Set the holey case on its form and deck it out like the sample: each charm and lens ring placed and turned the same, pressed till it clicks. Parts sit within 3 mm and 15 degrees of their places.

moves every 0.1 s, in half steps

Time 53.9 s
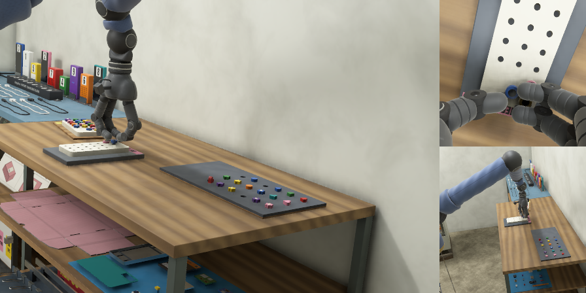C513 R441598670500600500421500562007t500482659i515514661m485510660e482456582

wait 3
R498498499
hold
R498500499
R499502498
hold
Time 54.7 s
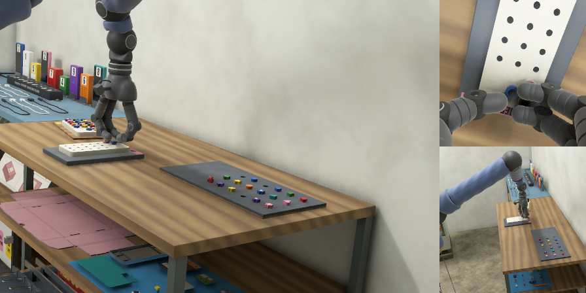C513 R441598670500600500421500562007t500482659i515514661m485510660e481456583

hold
hold
Rt500501500i500498499
Rt500500499i500499500
Rt500498500i500502500m500502500
Rt500497500i500503500m500503500
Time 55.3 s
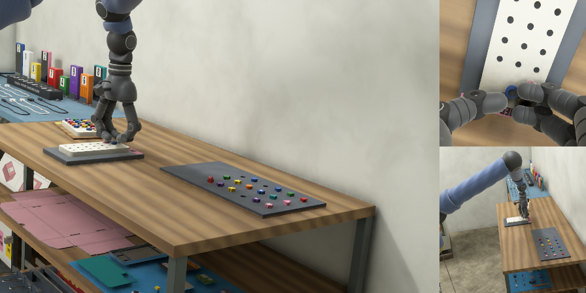C513 R441599670500600500421500562008t500482659i515515661m485510660e481457583

Rt500496500i500505500m500507500
Rt500499500m500507500
Ri500502499
Ri500500499
R498494499
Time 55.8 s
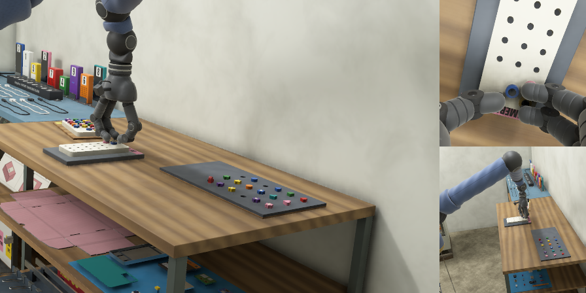C513 R441599670500600500421500562016t500480659i515519660m485518660e481457583

R499488498
R492486500501500502500
R483488501505500505500
R479494502506500508500
R479498502506500508500
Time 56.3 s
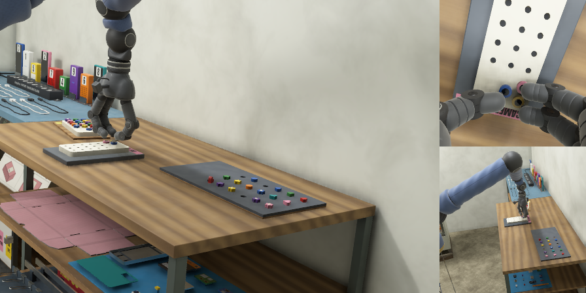C513 R438597671496600503422496562016t500480659i515519660m485518660e483457581

R485502502505500505500
R492508500
R497514497501500502500
R499518498
R499520498
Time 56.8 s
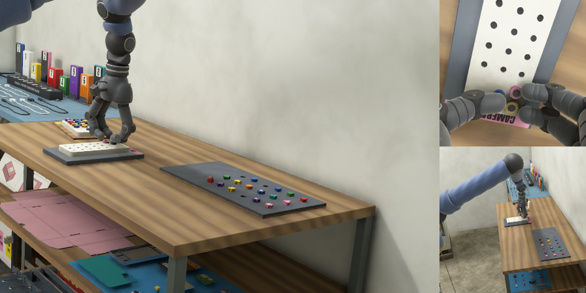C513 R437599672494600505422492562015t500481656i515519660m485518660e485459580

R499524498
R498526499t500498504
Rt500498505
Rt500498506
Rt500498507i500500502
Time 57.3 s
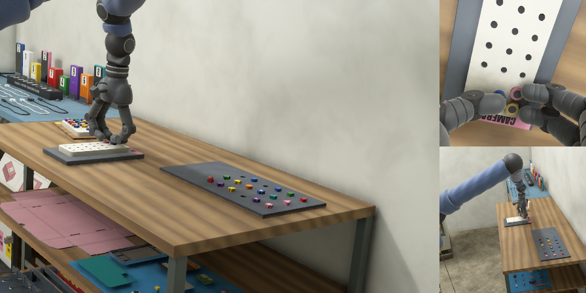C513 R437600672494600504422493562015t500481655i515519659m485518660e484460582

Rt500498507
R499518498t500498508
R499510498t500497509i500500503
R499496498501498502500
R501476496501494502500t500496508
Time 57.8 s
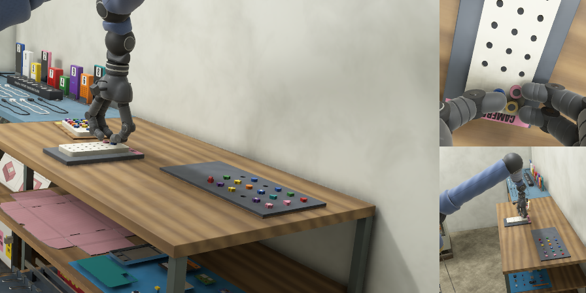C513 R437599672494600504422493562015t500481659i515519662m485518660e484459581

R514464487502488501500i500500499
R535458473500480500500t500498501
R554462457500472500500t500502495
R566474450501464498500i500500499
R570488451499462498500t500502496
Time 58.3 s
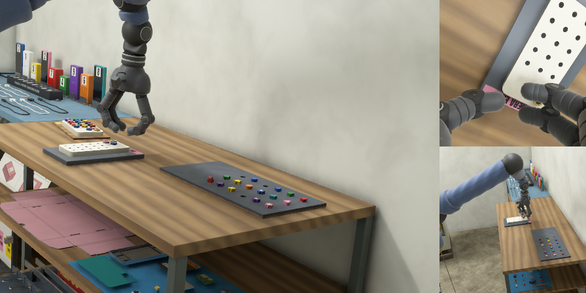C513 R447591664493600504411492544016t500480660i515519660m485518660e492456569

R569494455499460498500
R566498457499460498500t500500499
R565496456499460496500
R562496457499462496500
R560496459499462496500
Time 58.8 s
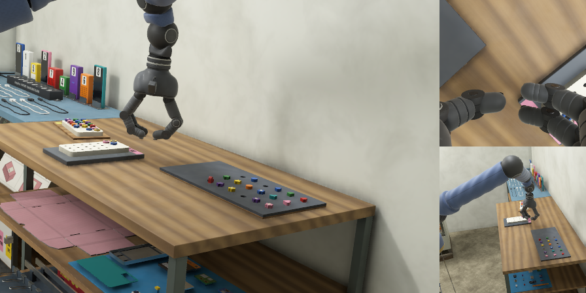C513 R466591652494600501400494506016t500480659i515519660m485518660e499456556

R560498459499462496500
R560498459499460496500
R558498458501460498500
R558496458501462498500
R558498458501462496500
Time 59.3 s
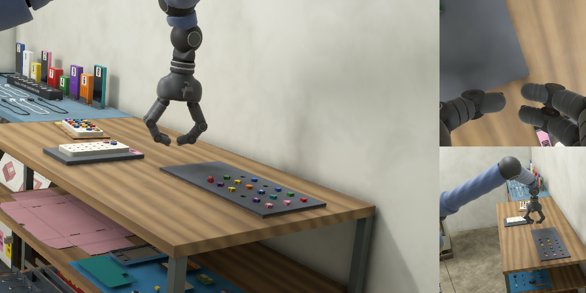C513 R482591642495600499404495471016t500480659i515519660m485518660e503454545

R557496460499462496500
R558496458499460496500
R560496459501460496500
R560498457501460498500
R563498455501462498500
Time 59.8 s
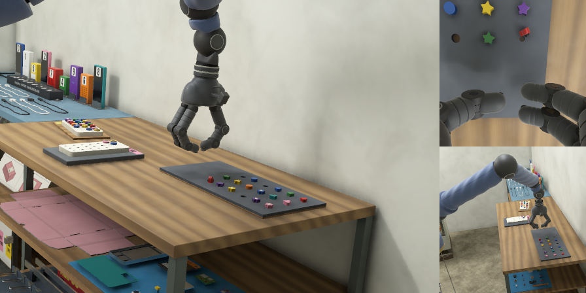C513 R497591631497600499421497439016t500480659i515519660m485518660e503449536

R563498455501462496500e495478476
R565500454501462496500e492478477
R567506455501462498500e496484478
R568516453502462499500
R557524460502466499500
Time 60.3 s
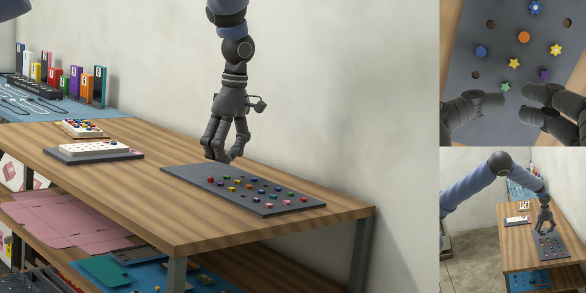C513 R515594619499600500446499416016t500480659i515519660m485518660e502443528

R542534470501474498500
R524534482501482498500
R509526490501490498500
R499516496501494498500
R497510497
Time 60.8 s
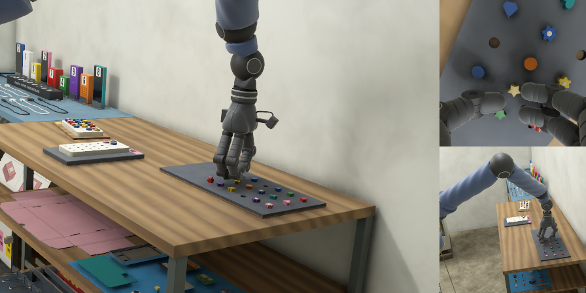C513 R519601616499600500457499410016t500480659i515519660m485518660e503446528

hold
R499500498
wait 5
R498496499
hold
hold
hold
R497500497500496500500
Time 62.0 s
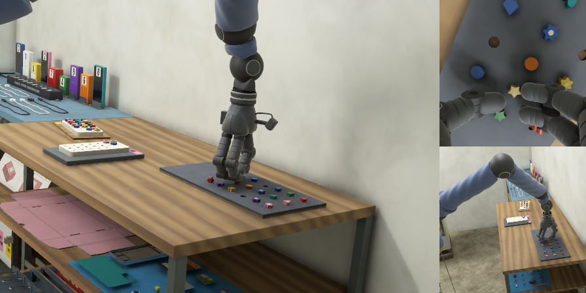C513 R519602616500600500457500410016t500480659i515519660m485518660e503446529

R495504496500490500500
R497504497
R499502498502496501500
R499500498
R499500498
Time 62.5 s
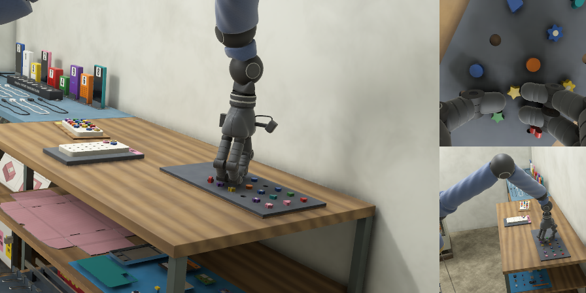C513 R519604616499600500461500408016t500480659i515519660m485518660e504447529

hold
hold
hold
Rt500505500i500495500m500495500
hold
Ri500495500
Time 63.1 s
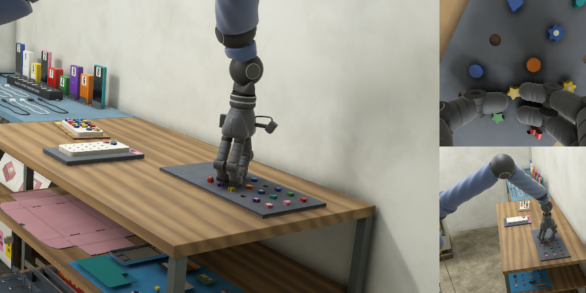C513 R519604616499600500461500408010t500483659i515516660m485515660e504447529

Rt500499500i500499500m500495500
Ri500500499
Rm500495500
Rm500495501
Rt500502499i500498500m500500499
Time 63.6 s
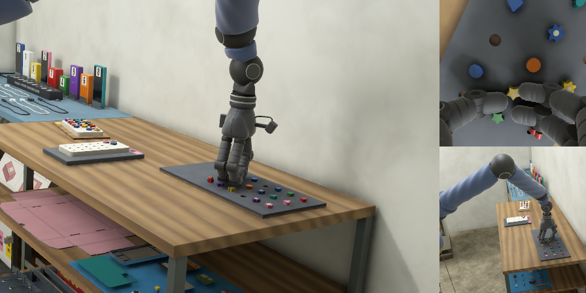C513 R519604616499600500461500408008t500482659i515516660m485509660e504447529

Rt500503499i500497500m500501499
hold
Ri500497499
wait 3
Rt500501499i500498499
Rt500500499i500499500
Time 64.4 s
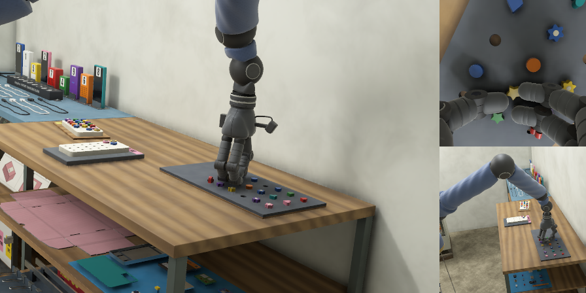C513 R519604616499600500461500408007t500483659i515516661m485509659e504447529

Rt500498500i500502500m500502500
Rt500497500i500503500m500503500
Rt500496500i500505500m500505500
Rt500498500i500502500m500507500
Rm500506501
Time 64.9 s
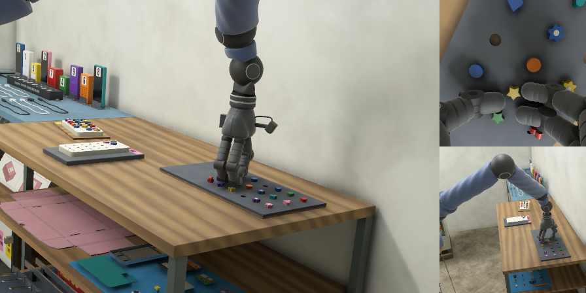C513 R519604616499600500461500408015t500480658i515519661m485515659e504447529

hold
hold
hold
R497496497500492500500
R497496497500486500500
R499496498501488498500
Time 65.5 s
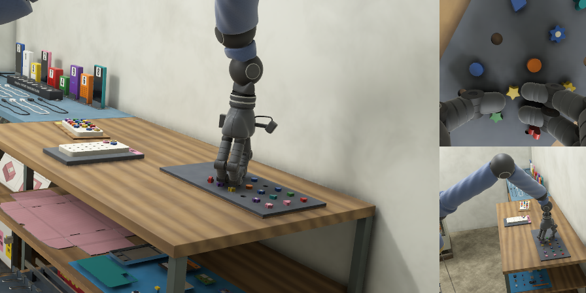C513 R519604616499600500466500406016t500480659i515519661m485518660e503447529

R499496498501492498500
hold
hold
hold
Rt500506500i500494499m500495500
hold
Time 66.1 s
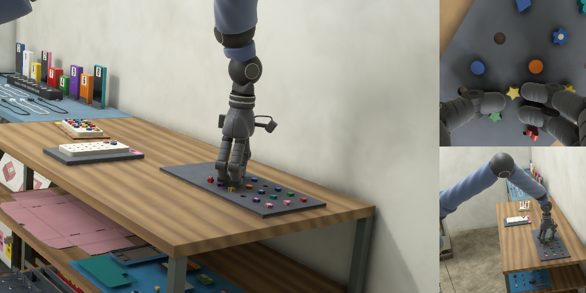C513 R519604616500600500469500405014t500481659i515518660m485517660e503446530

Rt500505500i500495500m500495500
Rt500499500i500499500m500495500
Ri500500499m500495500
Ri500500499m500495500
Rt500501499i500498499m500500499
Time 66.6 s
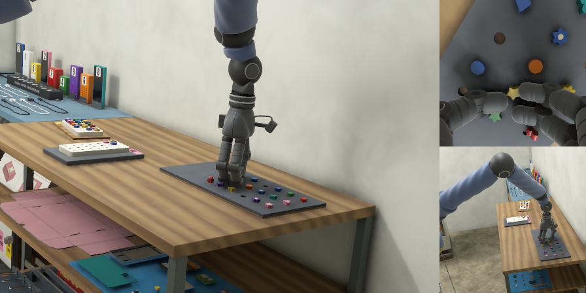C513 R519604616500600500469500405007t500483659i515516660m485510660e503446530

Rt500503499i500497499m500501499
hold
hold
hold
hold
R499480498
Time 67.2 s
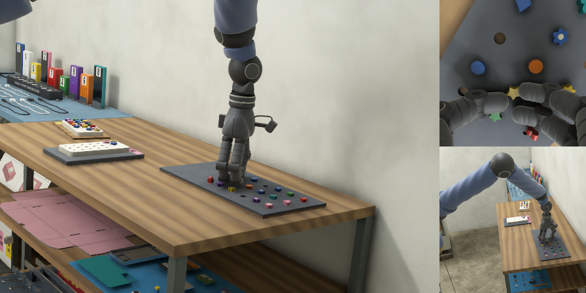C513 R519604616500600500469500405007t500483659i515516660m485510659e503446530

R497464497
R489452503500504500500
R476452512500508500500
R456458523500514500500
R437470532500516500500
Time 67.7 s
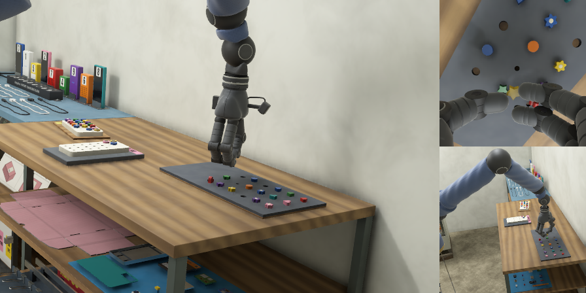C513 R512593620500600500463500407007t500483659i515516660m485510659e500441528

R425482537499518502500
R421490542499520502500
R421494542500522500500e500520544
R420496540500524500500e498520545
R420496540499524502500e497520547
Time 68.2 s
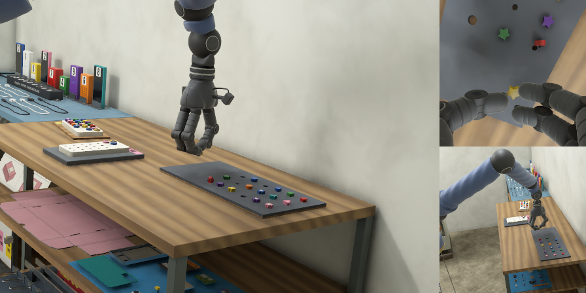C513 R493592631500600500445500416007t500483659i515516660m485510659e499443537

R420496541501524502500e497524547
R422496540502524501500
R420496540500526500500
R420496541499526502500
R420496541499524502500
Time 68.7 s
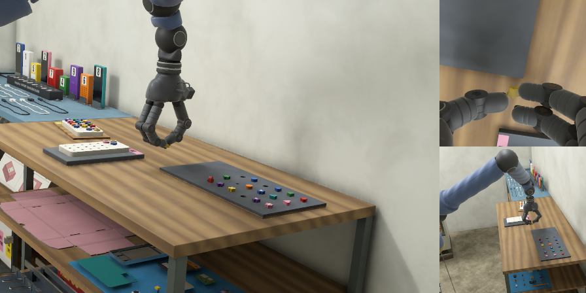C513 R473592643500600499428499431007t500483659i515516660m485510659e496447550

R422496540502524501500
R420496540502524501500
R420496540501524502500
R422496540501524502500
R420496541502522501500
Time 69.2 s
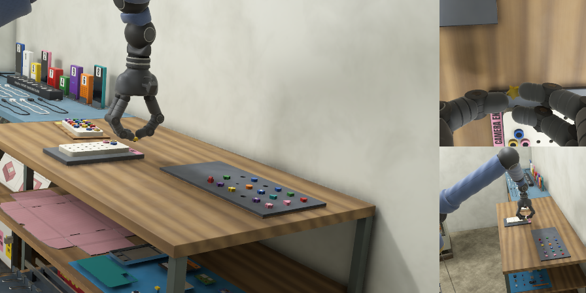C513 R452592654500600500414500449007t500483659i515516660m485510659e489447564

R420498540500522500500
R425502537499518502500
R432504535501516502500
R447510526502512501500
R462514518502510501500
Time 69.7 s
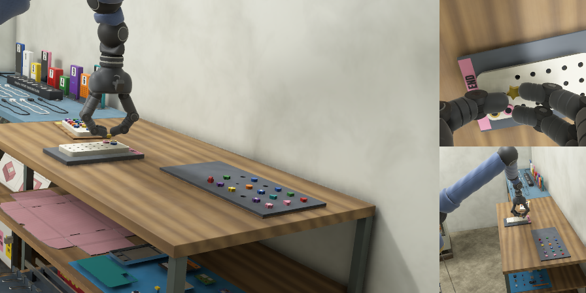C513 R436594664500600499408500462007t500484659i515516660m485510659e478447579

R476516510
R489514503501504502500
R496512501
R498508499
hold
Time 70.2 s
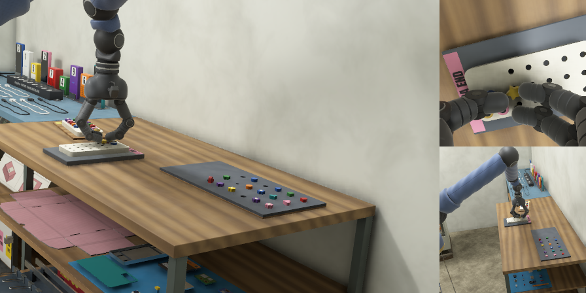C513 R434598665499600500407499464007t500484659i515516660m485510659e477450583

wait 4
R499496496
hold
hold
hold
R497498497
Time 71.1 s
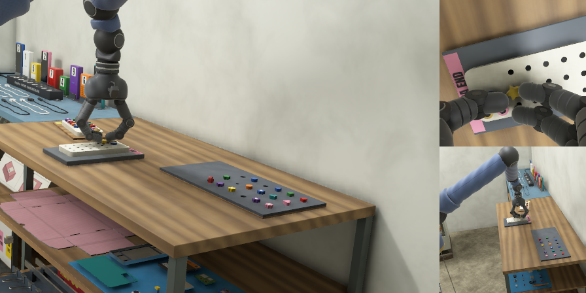C513 R434598665499600500407499464007t500484659i515516660m485510659e477450582

hold
R497498495
hold
R499500498
R499500498
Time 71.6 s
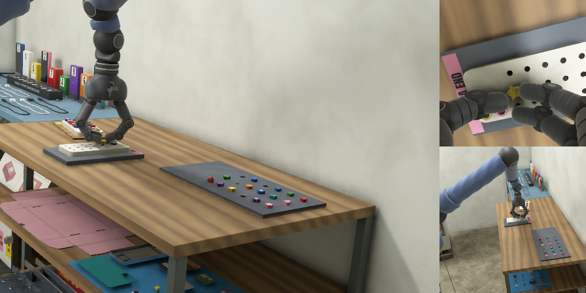C513 R433598665499600500407499464007t500484659i515516660m485510659e477450582

R499500498
hold
hold
R499494498
R499490498
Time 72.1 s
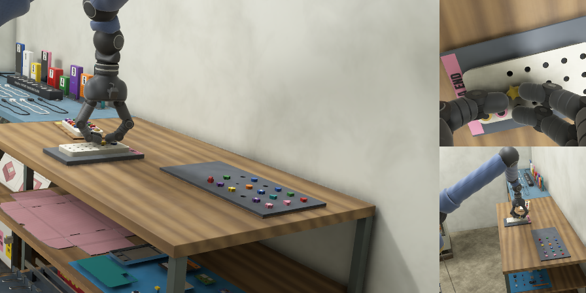C513 R433599665499600500407499464007t500484659i515516660m485510659e477450582

hold
R498492499
hold
R498496499501502498500
hold
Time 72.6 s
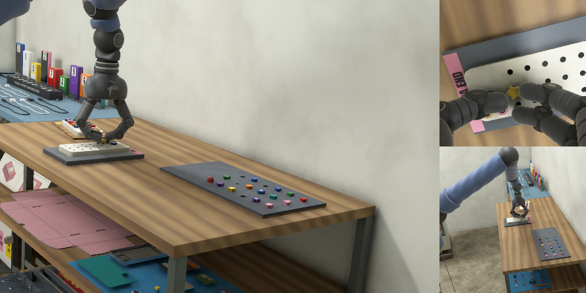C513 R433598665499600500407499464007t500484659i515516660m485510659e477450582

R497496497500500500500
hold
hold
hold
R499498498
R499500498
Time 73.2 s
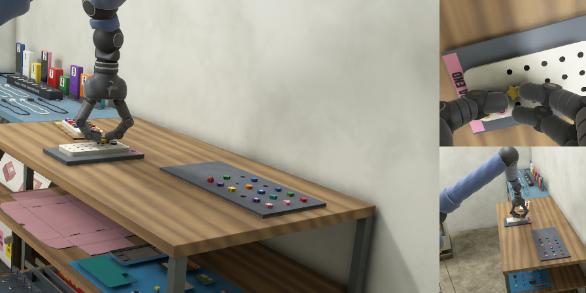C513 R433598665499600500407500464007t500484659i515516660m485510659e477450582

R499502498
R499502498
R499500498
hold
hold
Rt500501499
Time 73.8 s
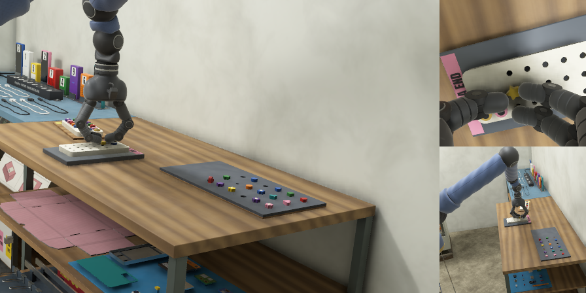C513 R433599665500600500407500464007t500483659i515516660m485510659e477450583

Ri500499500
Rt500499500i500501500m500501500
Rt500498500i500503500m500503500
Rt500496500i500504500m500505500
Ri500502500m500507501
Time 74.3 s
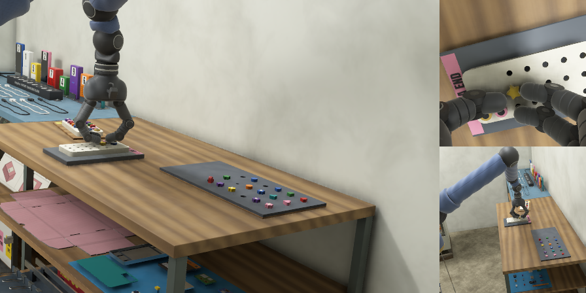C513 R433599665499600500407500464013t500481659i515519660m485513659e477450583

hold
hold
Rm500502500
R497490497
R497482497
R491482489499500504500t500501500
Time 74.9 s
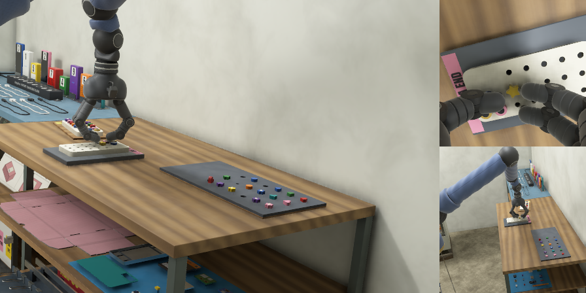C513 R433597665499600500407500464017t500479659i515519660m485518660e477449582

R482490482495500509500
R481496480495500511500
R484500483497500510500
R491506489
R495512495
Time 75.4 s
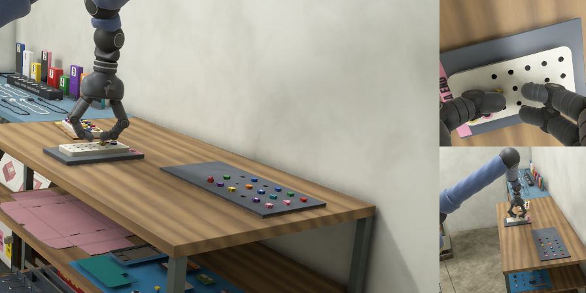C513 R429597661492600498407492465016t500480659i515519660m485518660e480451580

R496516499
R497518497
R499522498t500498502
R501524496t500496504
R499522496498500501500t500494506
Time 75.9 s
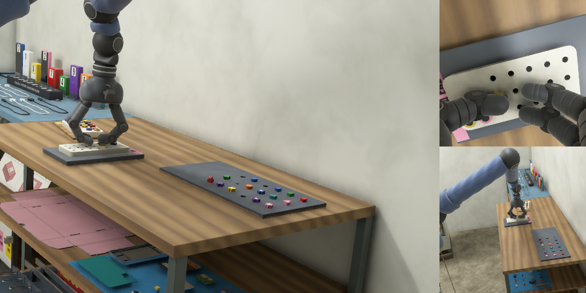C513 R429600661493600498407493465011t500485653i515519660m485518660e480453581

Rt500493508
Rt500492509
Rt500491510
R499516496t500490511
R499510496t500489512
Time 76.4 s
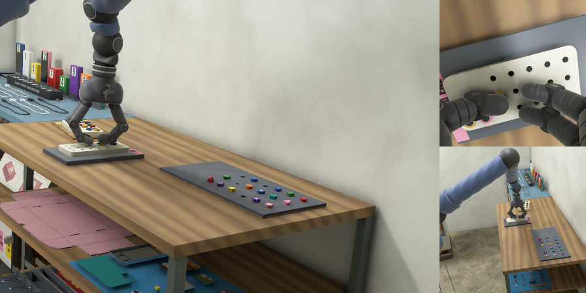C513 R429600661493600498407493465012t500484653i515519660m485518660e479452582

R499502496t500488512
R502486494499498502500t500487512
R507472491499496502500t500487511
R524464482499492502500t500489507
R542464468500488500500
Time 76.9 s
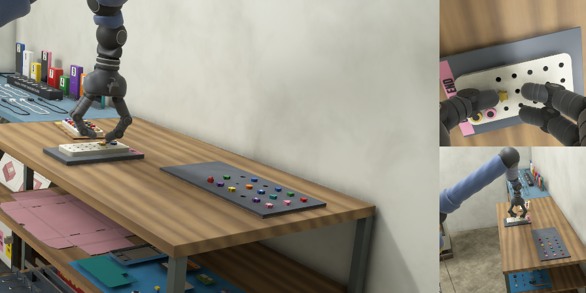C513 R433594659493600497408492461025t500471667i515519660m485518660e481450577

R563470455501482498500t500505495
R576480447501476498500t500509492
R585490441501472498500
R590494440501470496500t500504496
R590496438501468496500t500502499
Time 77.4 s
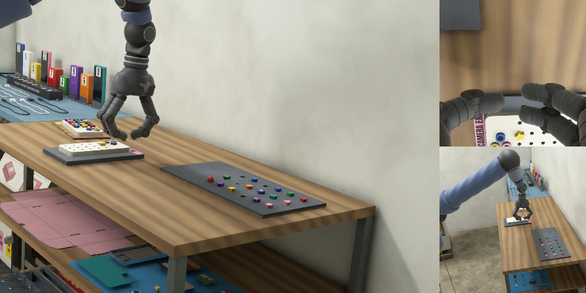C513 R453591645494600498420494440017t500479659i515519660m485518660e493449559

R590498438499468496500
R590498438501468496500e526494439
R590496438501466496500
R590496438501466496500
R591496437501466496500
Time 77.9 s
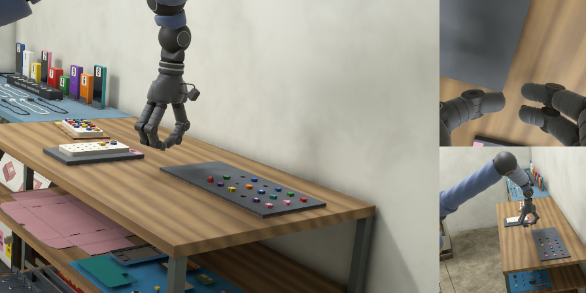C513 R477591629496600498441496419016t500480659i515519660m485518660e501447540

R590498438502468494500
R590498438502468494500
R588500440501470496500
R588504440502472499500e498480456
R577514447502476499500e501488469
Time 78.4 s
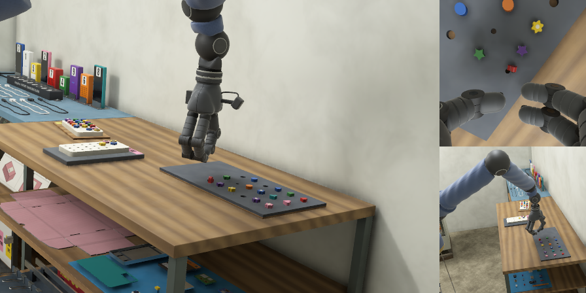C513 R500592613498600499466499406016t500480659i515519660m485518660e501441523

R563524455501480498500e505502483
R542532470501484498500
R526534482501488498500
R511526491
R502518494501498498500
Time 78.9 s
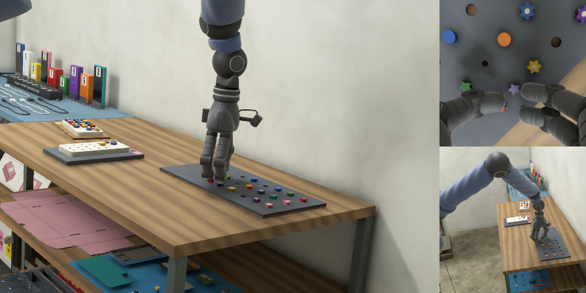C513 R509600608499600500476499403016t500480659i515519660m485518660e503443521

R497510497
R496506499
R498502499
hold
hold
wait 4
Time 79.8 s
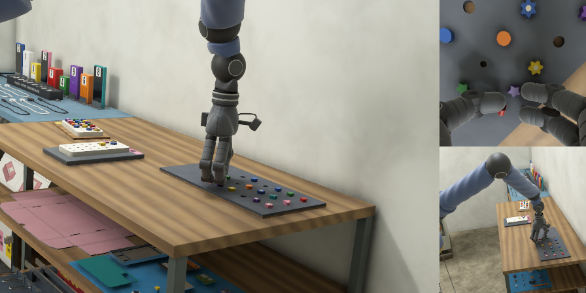C513 R509602608500600500476500403016t500480659i515519660m485518660e503444522

hold
R496500499500502500500
R497504497
R497504497500502500500
R499502498
R499500498
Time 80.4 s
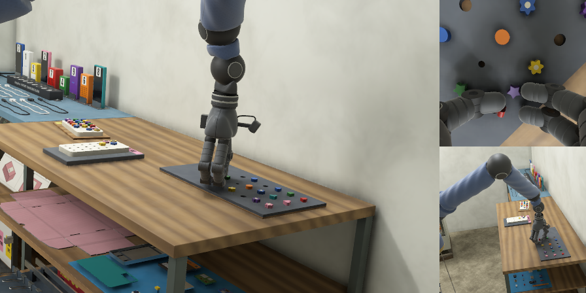C513 R508603608499600500475499403016t500480659i515519660m485518660e504445522

R499500498
hold
hold
hold
Rt500505500i500494500m500495500
hold
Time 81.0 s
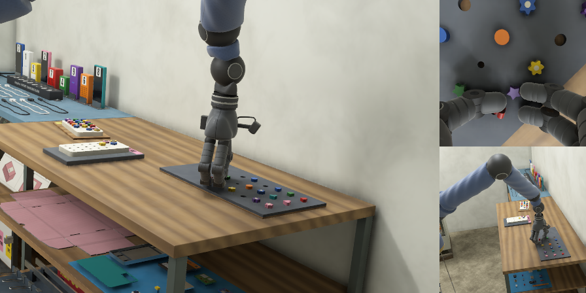C513 R508604608499600500475499403011t500482659i515516661m485516660e504445522

Ri500494500m500495500
Rt500499499i500499499m500495500
Rt500499499m500495500
Rm500495500
Rt500501500i500499500m500500499
